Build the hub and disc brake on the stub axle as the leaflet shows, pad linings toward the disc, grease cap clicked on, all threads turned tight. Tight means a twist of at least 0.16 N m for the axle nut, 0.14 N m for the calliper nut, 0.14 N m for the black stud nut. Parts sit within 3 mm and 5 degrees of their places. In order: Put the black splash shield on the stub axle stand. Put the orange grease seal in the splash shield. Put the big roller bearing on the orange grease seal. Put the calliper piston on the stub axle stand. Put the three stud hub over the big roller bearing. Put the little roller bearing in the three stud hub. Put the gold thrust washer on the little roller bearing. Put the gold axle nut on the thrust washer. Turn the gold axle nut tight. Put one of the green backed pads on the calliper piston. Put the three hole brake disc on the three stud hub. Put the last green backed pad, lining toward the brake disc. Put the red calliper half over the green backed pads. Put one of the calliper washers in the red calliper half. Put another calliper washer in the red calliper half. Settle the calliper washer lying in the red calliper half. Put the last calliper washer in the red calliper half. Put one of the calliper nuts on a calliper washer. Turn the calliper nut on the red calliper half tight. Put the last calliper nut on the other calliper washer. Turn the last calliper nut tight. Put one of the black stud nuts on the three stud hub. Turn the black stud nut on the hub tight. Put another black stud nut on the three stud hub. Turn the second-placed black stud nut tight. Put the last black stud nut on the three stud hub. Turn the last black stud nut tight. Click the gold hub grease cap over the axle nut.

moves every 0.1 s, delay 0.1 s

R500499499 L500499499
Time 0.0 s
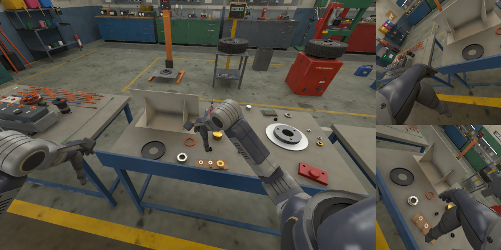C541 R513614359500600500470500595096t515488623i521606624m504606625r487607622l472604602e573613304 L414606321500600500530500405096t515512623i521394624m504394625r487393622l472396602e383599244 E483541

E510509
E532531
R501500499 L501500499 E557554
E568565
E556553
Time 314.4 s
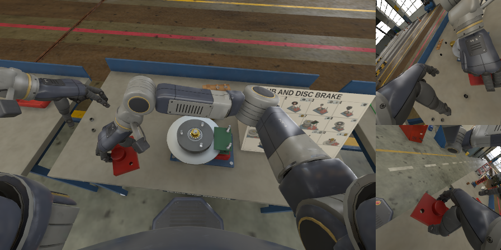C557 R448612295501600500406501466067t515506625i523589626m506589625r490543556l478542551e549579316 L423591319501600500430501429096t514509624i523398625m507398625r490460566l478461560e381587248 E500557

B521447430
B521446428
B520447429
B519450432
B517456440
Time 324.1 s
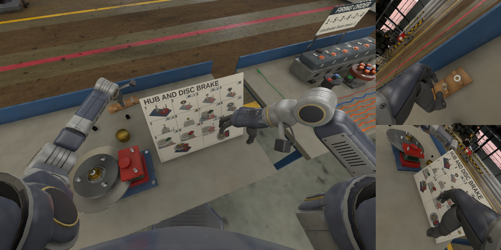C557 R543613313500600500414500551082t515498625i524595626m506595626r490540566l478539559e618590251 L408653386497600504549504413016t517476606i517432607m506457574r490460566l479461559e403603284 E500557

R559496510500513500500e501497470 Li500499500
R552496509500510500500
R539497507500507499500
R526498504500505499500
R513499501
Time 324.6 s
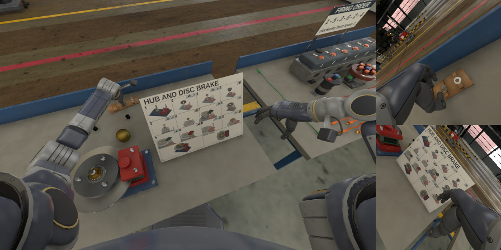C557 R573611319499600500427500569082t515498625i524595626m506595626r490540566l478539559e619589236 L408654387497600504551505414018t516476607i517429608m506457574r490460566l479461560e404603285 E500557

hold
R499499499
hold
hold
hold
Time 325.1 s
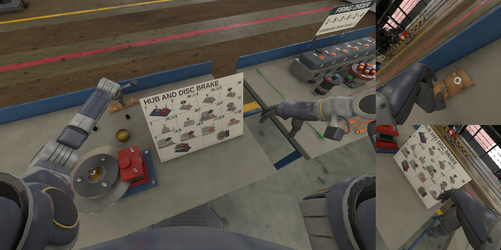C557 R576611319500600500429500570082t515498625i524595626m506595626r490540566l478539559e619589235 L408654387497600504550505414018t516476607i517429608m506457574r490460566l479461560e404603285 E500557

R499499499
R498499499
hold
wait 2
L499506500
L498513500
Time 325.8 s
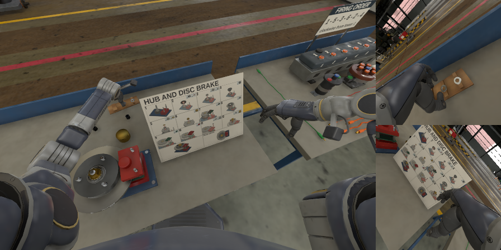C557 R576611320500600500429500570082t515498625i524595626m506595626r490540566l478539559e619589235 L408654387497600504550505414018t516476607i517429608m506457574r490460566l479461560e404603285 E500557

L499516500
L500515500
L500509499
hold
Lt501501500
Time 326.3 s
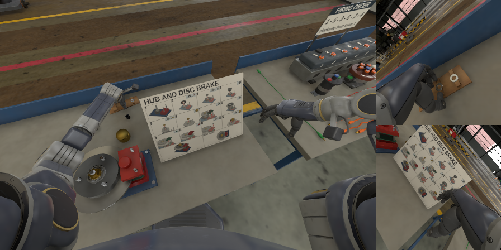C557 R576611320500600500429500570082t515498625i524595626m506595626r490540566l478539559e619589236 L407661388497600504550505414018t516476606i517429608m506457574r490460566l479461560e406605285 E500557

hold
Lt501496500i500504500
Lt501496501i501505500
Li501505500
L499501499t501497501i501505500
Li500505500
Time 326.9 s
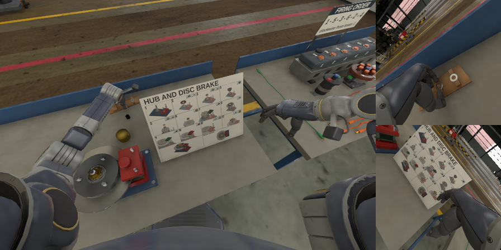C557 R575611320500600500429500570082t515498625i524595626m506595626r490540566l478539559e619589236 L407661388497600504550505414012t517473606i518434608m506457574r490460566l479461560e406605285 E500557

Lt500498500i500505500
Lt500497500i500505500
Lt500497500i500505500
Lt500499500i500502499
Lt501497499i501504498m500500497r500500497l500499498
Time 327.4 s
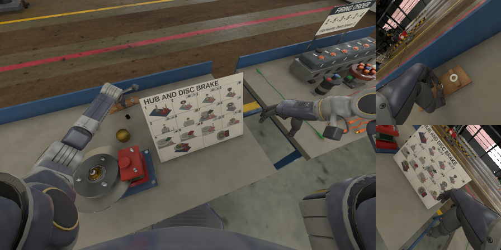C557 R575611320500600500429500570082t515498625i524595626m506595626r490540566l478539559e619589236 L407661388497600504550505414008t517471607i518439609m506457574r490460566l479461560e406605285 E500557

Li501504497l501500497
Lm500500497r500500497l501500497
Lm500500497r500500497l501500498
Lm500500497r500500497l500500498
hold
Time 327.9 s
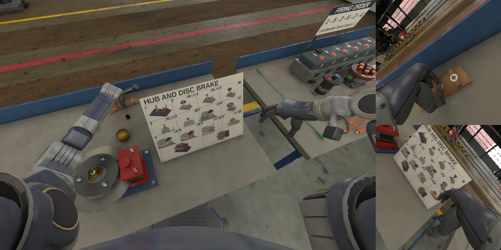C557 R576611320500600500429500570082t515498625i524595626m506595626r490540566l478539559e619589236 L407661388497600504550505414007t518470606i518438608m506457570r490460562l479461556e406605285 E500557

Lm500500497r500500497l500500498
L499498499
L499495499
L499491499t499498498m500499498r500499499l500499499
L501488498501501500500e495496499
L504488491501505500500
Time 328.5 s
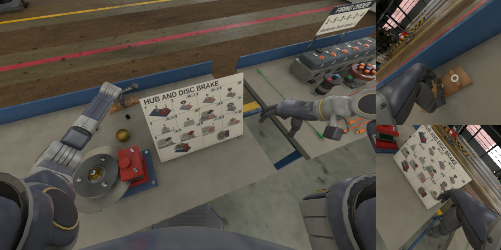C557 R576611320500600500429500570082t515498625i524595626m506595626r490540566l478539559e619589235 L407659388497600504550505414007t518470607i518438608m506456566r490460559l479460553e405604285 E500557

L507489481500509500500t499500499i500503499r499498499
L513487470500517500500m500500501r499499500
L517483461500525500500m500500502r500500501l500500501e482508462
L518481457499530500500r500500502e480503460
L519481457499532500500e481499463
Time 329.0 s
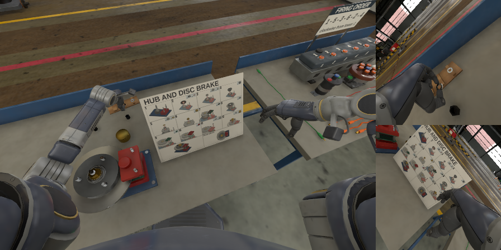C557 R576611319500600500429500570082t515498625i524595626m506595626r490540566l478539559e619589235 L413652376498600506528506404008t517470606i518439608m506456566r490459558l478460553e399608272 E500557

L518481459500533499500t500497499i501505498e482494467
L517482461500534499500r500500499
L516483463499534500500t500496498m500500499l501500499
L516484464499534500500m500500498r500499498
L516483464499534499500l500499499
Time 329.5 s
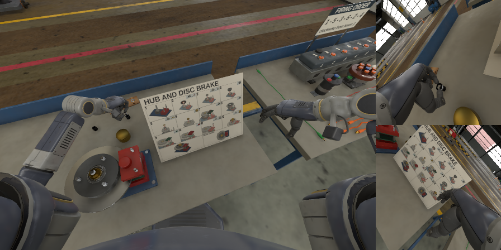C557 R576611320500600500429500570082t515498625i524595626m506595626r490540566l478539559e619589236 L423642355501600506467506406008t517470607i518439608m506456567r490458559l478460554e390605255 E500557

L516483464499534499500
L516484464499534500500
L516483464500533500500e491488498
L516483463499533499500e491487501
L517482461499534500500e492488503
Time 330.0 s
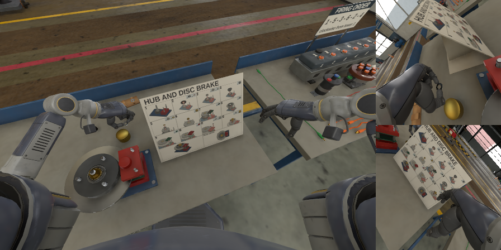C557 R576611320500600500429500570082t515498625i524595626m506595626r490540566l478539559e619589236 L432633336504600504418505442008t517470607i518438609m506456565r490457558l478459553e385599249 E500557

L520480456499534500500e493490502
L522480451499533500500e494491501
L520486454499531500500e496493502
L516494462499527500500e498496505
L511504475499518500500e500500503
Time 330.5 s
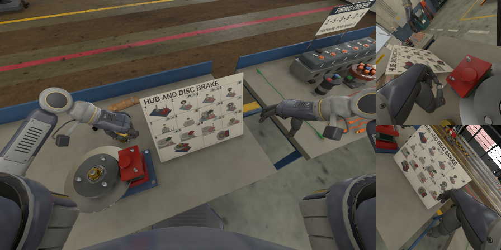C557 R576611320500600500429500570082t515498625i524595626m506595626r490540566l478539559e619588236 L442625315505600501400505494008t517470607i518438609m506456565r490457558l478459553e382594249 E500557

L506511487499509500500
L502509495t500498498
Lt500499499i501504498m500500501
Lm500500502r500501501l501501501
Lr500501502l501501502
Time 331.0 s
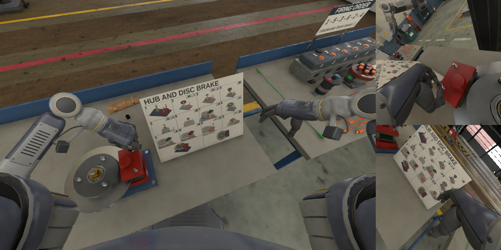C557 R576611320500600500429500570082t515498625i524595626m506595626r490540566l478539559e619589236 L446627306505600499402505517008t518470607i518438609m506456565r490457558l478459553e382595249 E500557

Lm500500502
hold
L501501500499500500500
L501505500
L501509499
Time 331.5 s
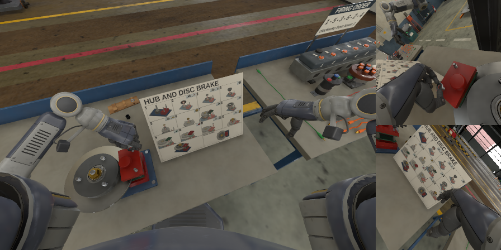C557 R576611320500600500429500570082t515498625i524595626m506595626r490540566l478539559e619589236 L446628306505600498402505517008t518470607i518438609m506456568r490458560l479460554e382595250 E500557

L500512499
L499512499
L499509499
Lt500499499i500504499
Lt501498499i500503499
